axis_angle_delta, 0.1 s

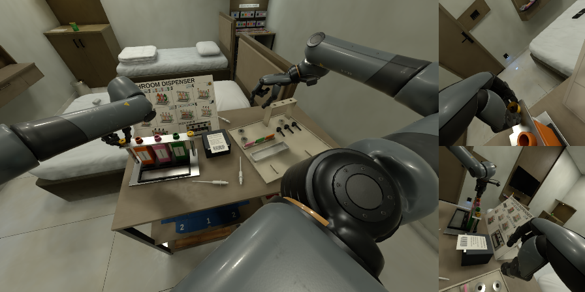R 432 -501 242, 16 30 -94, 82 48 29, 19, tips 17 22 124, 26 72 125, 6 44 75, -13 40 67. L 655 4 159, 0 1 -100, -48 -88 0, 19, tips 17 -29 123, 25 -64 124, 6 -64 124, -13 -40 64. Base. Head -38 48. Camera 113 -49 564, 53 -41 -74, -62 -79 0

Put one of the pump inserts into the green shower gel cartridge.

right position: 0.0 0.0 0.0; gripper: 1.9; thumb: 0.0 0.0 0.0; index: 0.0 0.0 0.0; middle: 0.0 0.1 -0.1; ring: 0.0 0.0 0.0
left position: -0.1 0.0 0.1; rotation: -0.02 0.01 -1.00 24.5; gripper: 0.4; thumb: 0.1 -1.6 -0.5; index: -0.1 1.0 -0.3; middle: 0.0 0.8 -0.3; ring: 0.0 0.0 -0.2
